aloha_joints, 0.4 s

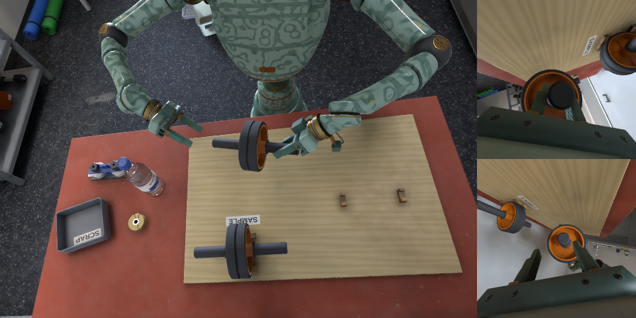R joints 64 62 -66 103 -67 48 -94, 498 -167 175, 29 86 -41, -91 12 -41, 62. L joints 73 49 -74 102 115 -51 127, 512 94 152, 26 -76 -59, 87 -7 48, 30. Torso joints 456. Base. Camera 876 172 937, -37 -22 -90, -17 97 -17
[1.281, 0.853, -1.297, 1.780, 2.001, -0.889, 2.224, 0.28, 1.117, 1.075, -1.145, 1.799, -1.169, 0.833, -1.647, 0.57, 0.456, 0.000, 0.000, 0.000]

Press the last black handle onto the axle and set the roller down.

[1.146, 0.856, -1.289, 1.691, 2.134, -0.870, 2.132, 0.19, 1.109, 1.113, -1.117, 1.781, -1.131, 0.891, -1.713, 0.57, 0.456, 0.000, 0.000, 0.000]
